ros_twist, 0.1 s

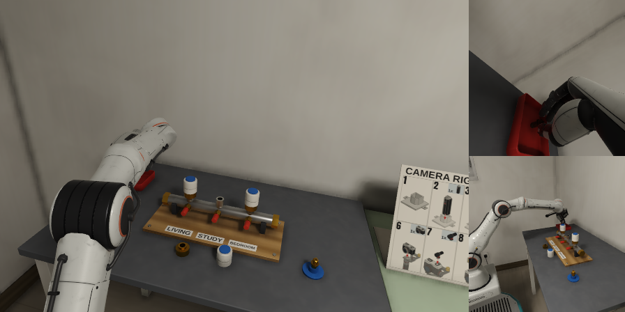R 865 173 61, 44 8 -89, 40 87 28, 13, tips 20 49 177, 33 83 178, 9 82 178, -14 59 82, -30 58 75. Base. Camera -55 -201 595, 90 0 -44, 4 -100 8

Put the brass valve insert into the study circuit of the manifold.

twist: {linear: {x: -0.042, y: -0.066, z: 0.157}, angular: {x: 0.02, y: 0.07, z: -0.08}}
gripper: {position: 0.027}
thumb: {thumb_x: 0.000, thumb_y: 0.000, thumb_z: 0.000}
index: {index_x: 0.000, index_y: 0.000, index_z: 0.000}
middle: {middle_x: 0.000, middle_y: 0.000, middle_z: 0.000}
ring: {ring_x: 0.000, ring_y: 0.000, ring_z: 0.000}
little: {little_x: 0.009, little_y: -0.012, little_z: 0.013}
cmd_vel: {linear: {x: 0.000, y: 0.000}, angular: {z: 0.00}}
